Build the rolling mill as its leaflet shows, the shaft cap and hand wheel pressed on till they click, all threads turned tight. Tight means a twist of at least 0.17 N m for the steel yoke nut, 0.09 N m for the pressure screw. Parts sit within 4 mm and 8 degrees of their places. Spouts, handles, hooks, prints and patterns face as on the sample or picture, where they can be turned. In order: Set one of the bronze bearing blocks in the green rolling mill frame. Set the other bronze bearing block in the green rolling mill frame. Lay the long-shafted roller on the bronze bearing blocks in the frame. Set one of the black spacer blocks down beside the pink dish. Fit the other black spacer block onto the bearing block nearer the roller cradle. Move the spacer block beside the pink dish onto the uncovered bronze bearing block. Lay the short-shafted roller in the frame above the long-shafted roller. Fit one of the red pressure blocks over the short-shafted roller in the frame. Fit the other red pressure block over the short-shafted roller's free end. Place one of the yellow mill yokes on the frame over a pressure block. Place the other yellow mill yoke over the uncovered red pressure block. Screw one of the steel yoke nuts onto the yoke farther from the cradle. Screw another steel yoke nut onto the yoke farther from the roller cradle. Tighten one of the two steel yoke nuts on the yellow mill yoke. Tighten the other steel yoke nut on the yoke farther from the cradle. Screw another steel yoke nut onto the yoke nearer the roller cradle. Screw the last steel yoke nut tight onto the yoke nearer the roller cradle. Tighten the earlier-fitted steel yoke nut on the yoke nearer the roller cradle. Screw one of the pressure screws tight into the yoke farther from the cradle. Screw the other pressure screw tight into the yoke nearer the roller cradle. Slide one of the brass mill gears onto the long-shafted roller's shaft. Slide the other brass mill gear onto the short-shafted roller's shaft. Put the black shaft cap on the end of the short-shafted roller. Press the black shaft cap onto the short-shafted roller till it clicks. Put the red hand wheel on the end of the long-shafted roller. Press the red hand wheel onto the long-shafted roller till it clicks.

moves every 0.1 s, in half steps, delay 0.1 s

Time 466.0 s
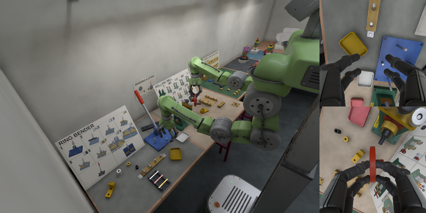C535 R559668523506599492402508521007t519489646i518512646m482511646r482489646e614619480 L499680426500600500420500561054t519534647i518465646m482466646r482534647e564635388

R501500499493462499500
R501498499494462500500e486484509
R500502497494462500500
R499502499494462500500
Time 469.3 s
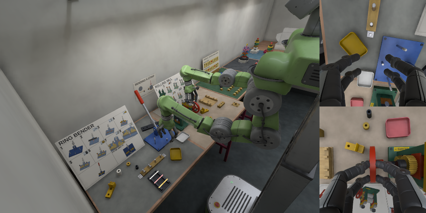C535 R554681518522595478430500429007t519489646i518512646m482511646r482489646e602616485 L499680426500600500420500561054t519534647i518465646m482466646r482534647e565634388

hold
hold
R504496498
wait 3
R500498497
R500498494
R497498492
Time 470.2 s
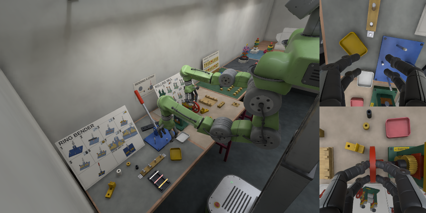C535 R553681518522595478430500429007t519489646i518512646m482511646r482489646e602616485 L499680426500600500420500561054t519534647i518465646m482466646r482534647e565634388

R497498492
hold
hold
hold
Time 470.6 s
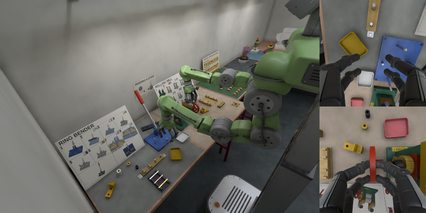C535 R553681517522595478430500429007t519489646i518512646m482511646r482489646e601616485 L499680426500600500420500561054t519534647i518465646m482466646r482534647e565634388

R498498493
R494498489
R492498488
R492498488
hold
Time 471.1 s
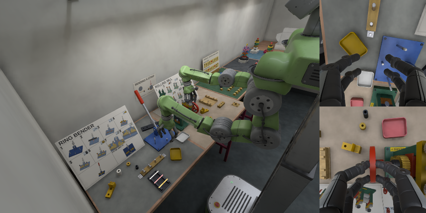C535 R551681515522595478430500429007t519489646i518512646m482511646r482489646e600616484 L499680426500600500420500561054t519534647i518465646m482466646r482534647e565634388

hold
hold
Rt500512495i500481491m500481491r500518492
Rt500499500i500499500m500499500r500501500
Ri500501500m500501500r500499500
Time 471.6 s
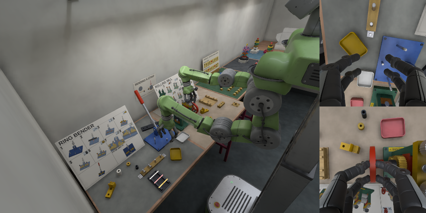C535 R550681514522595478430500429007t519489646i518512646m482511646r482489646e600615484 L499680426500600500420500561054t519534647i518465646m482466646r482534647e565634388

Rt500499500i500501500m500501500r500499500
Rt500499499i500502499m500501499r500499499
Rt500498499i500502499m500502499r500498499
Rt500497499i500503499m500503499r500497499
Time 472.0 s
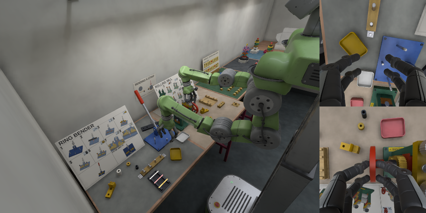C535 R550681514522595478430500429012t519486646i518514646m482514646r482486646e600615484 L499680426500600500420500561054t519534647i518465646m482466646r482534647e565634388

Rt500498500i500502500r500498500
R501488501i500502501m500503501r500498501
R497470506i500502501
R498458511501506501500t500499501
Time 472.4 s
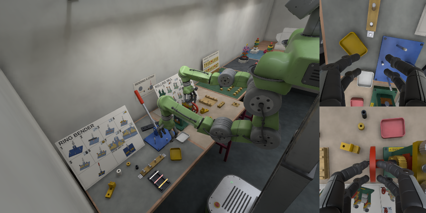C535 R550680515522595478430500429017t519484645i518516646m482517646r482483646e600615484 L499680426500600500420500561054t519534647i518465646m482466646r482534647e565634388

R503460511500516503500r500499500
R509468511500524506500t500499501
R515478511499532507500t500499500i500501500
R517486508497536509500t500499500
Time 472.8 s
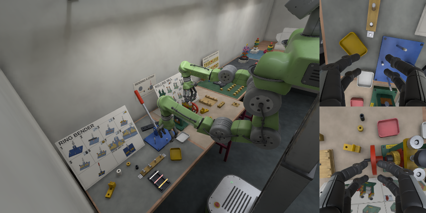C535 R550672517518596477423499436019t519483646i518518646m482518647r482482646e601610486 L499680426500600500420500561054t519534647i518465646m482466646r482534647e565634388

R520490508496538507500
R519492506496538507500e531514505
R519494506495540506500
R517498505492538506500
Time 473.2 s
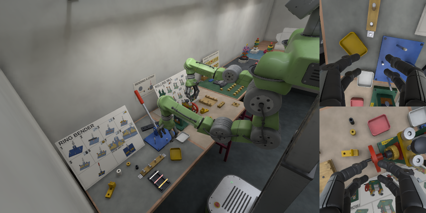C535 R553670519505596472409493459021t519482646i518518646m482518647r482482646e608611486 L500680426500600500420500561054t519534647i518465646m482466646r482534647e565634388

R517498505492538506500e528516505
R517500505490538505500e528520505
R517500505490538505500
R516500504487536505500
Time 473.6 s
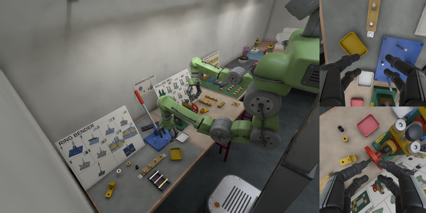C535 R555670520492594466402488487021t519482646i518518646m482518647r482482646e615615487 L499680426500600500420500561054t519534647i518465646m482466646r482534647e564635388

R517504502486536503500
R516506504486536503500
R516508504486536503500
R514510502485536502500
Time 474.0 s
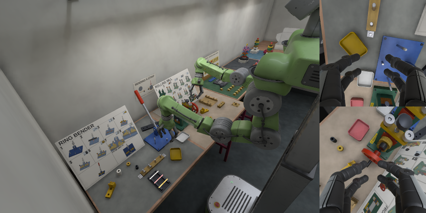C535 R558671521480590461402485516021t519482646i518518646m482518647r482482646e621617487 L500680426500600500420500561054t519534647i518465646m482466646r482534647e564635388

R516512501482536502500
R514518499482534502500
R514522499482534502500e521522501
R511528500479532502500
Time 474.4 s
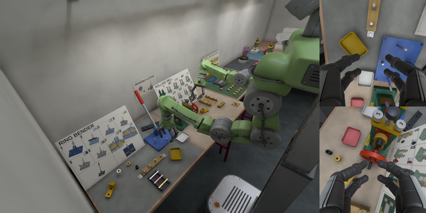C535 R560673522468585457410487542021t519482646i518518646m482518647r482482646e627619486 L500680426500600500420500561054t519534647i518465646m482466646r482534647e564635388

R508534497477532501500
R504548493479530499500
R501566487482526499500
R498570487486520501500
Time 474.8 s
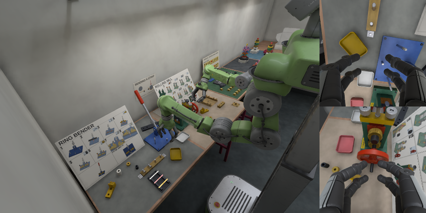C535 R561681521457577453423496564021t519482646i518518646m482518647r482482646e631624486 L500680426500600500420500561054t519534647i518465646m482466646r482534647e564635388

R495556487
R495534490499504501500
R497514494
hold
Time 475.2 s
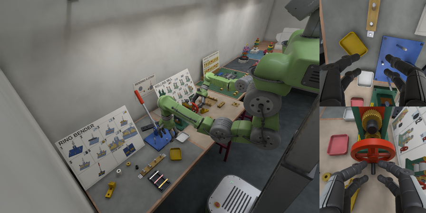C535 R560693519453574452429500571021t519482646i518518646m482518647r482482646e631630485 L500680426500600500420500561054t519534647i518465646m482466646r482534647e564635388

hold
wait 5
Rt500505500i500496500m500495500r500504500
hold
Rt500505500i500496500m500495500r500504500
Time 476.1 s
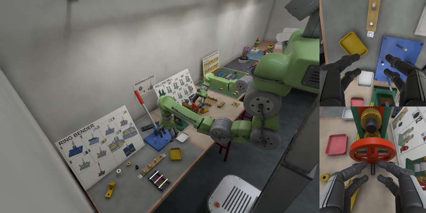C535 R560694519452574453429500571019t519483646i518518646m482517647r482483646e631630485 L500680426500600500420500561054t519534647i518465646m482466646r482534647e564635388

Rt500505500i500495500m500495500r500504500
Rt500505500m500495500r500504500
Rt500505500i500495500m500495500r500504500
Rt500505500i500495500m500495500r500505500
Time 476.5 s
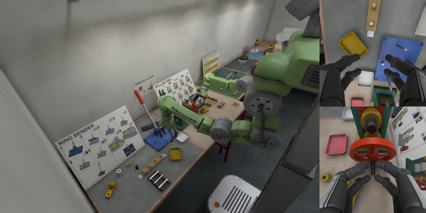C535 R560694519452574453429500571007t519490646i518512646m482511647r482488646e631630485 L500680426500600500420500561054t519534647i518465646m482466646r482534647e564635388

Rt500505500i500495500m500495500r500505500
R497500494i500495500m500496500r500505500
R491502492t500501500i500499500m500498500r500501500
R487504488t500510495i500486493m500485492r500514493
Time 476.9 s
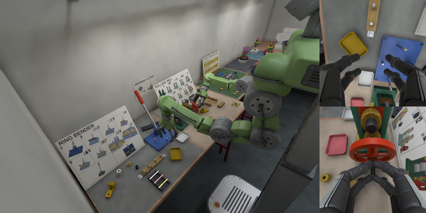C535 R560694519452574453429500571000t519495647i518508647m482506647r482492647e631630485 L500680426500600500420500561054t519534647i518465646m482466646r482534647e564635388

R485500484t500505498i500493497m500492497r500506497
R485500481t500514493i500480490m500480489r500519490
R487498482t500517491i500475487m500476486r500524487
R488498483t500520489i500471483m500471482r500529483
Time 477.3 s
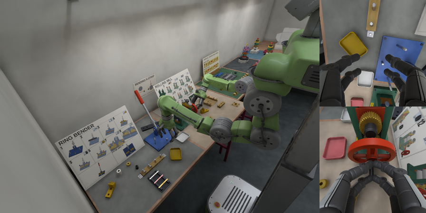C535 R556694516452574453429500571000t519496646i518507646m482504646r482493646e630630484 L500680426500600500420500561054t519534647i518465646m482466646r482534647e564635388

R484498479t500523486i500467479m500468478r500532479
R479498475t500526483i500463474m500464473r500536475
R476498473t500528480i500460469m500460468r500539470
R475498471t501531477i500457465m500457463r500542465
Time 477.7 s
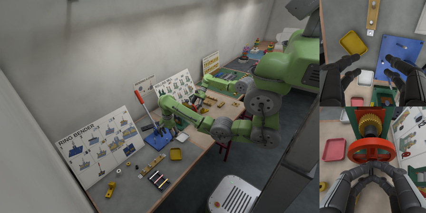C535 R556694515452574453430500571000t518497646i518506646m482504646r482494646e630631483 L500680427500600499421500561054t519534647i518465646m482466646r482534647e564635388

R476498470t501532476i500456463m500456461r500544463
Ri500456464
hold
hold
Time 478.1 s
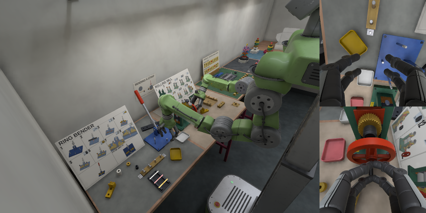C535 R555694515452574453430500572000t518497645i518506645m482504646r482495645e630631482 L500680427500600499421500561054t519534647i518465646m482466646r482534647e564635388

R487498482t501527480i500460470m500461467r500539469
R501496496t501508492i500481488m500482486r500518487
R519484515t501484500i500511500m500512499r500489499
R536468531t500476501i500522501m500524501r500478501
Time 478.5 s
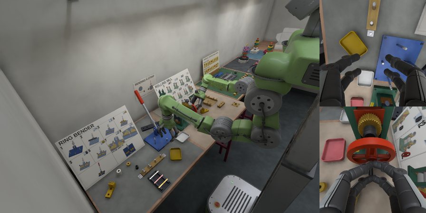C535 R556694515452574453430500571000t518496645i518506645m482504646r482494645e630631483 L500680426500600499420500560054t519534647i518465646m482466646r482534647e564635388

R547452544t500479503i500523503
R545442542r500485502e513488521 Le497498503
R538434538i500506501
R532434530t500499500
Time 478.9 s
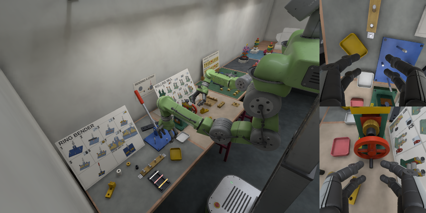C535 R563685522452574453429500571037t518473647i518526646m482526646r482475646e632627486 L499680425500600500420500560054t519534647i518465646m482466646r482534647e564635388

R522442520
R515460511
R507480504
R503492500
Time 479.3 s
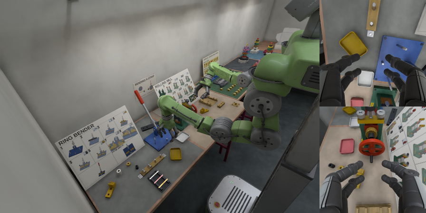C535 R568674528452574453430500571040t518472647i518528647m482528646r482473646e634622489 L500680426500600500420500561054t519534647i518465646m482466646r482534647e564635388

hold
hold
hold
hold
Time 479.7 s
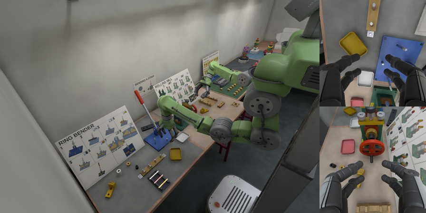C535 R569673528452574453429500571040t518472647i518528647m482528646r482473646e634621489 L500680426500600500420500561054t519534647i518465646m482466646r482534647e564635388

hold
hold
hold
hold
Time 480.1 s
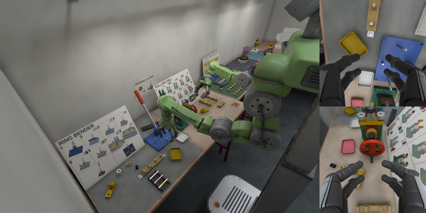C535 R569673528452574452429500571040t518472647i518528647m482528646r482473646e634621489 L500680426500600500420500561054t519534647i518465646m482466646r482534647e564635388

hold
hold
hold
hold
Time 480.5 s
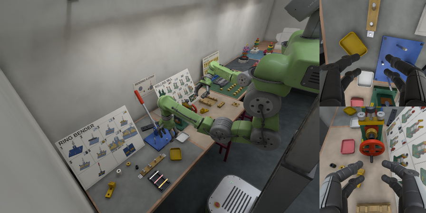C535 R569673528452574452429500571040t518472647i518528647m482528646r482473646e634621489 L500680426500600500420500561054t519534647i518465646m482466646r482534647e564635388

done
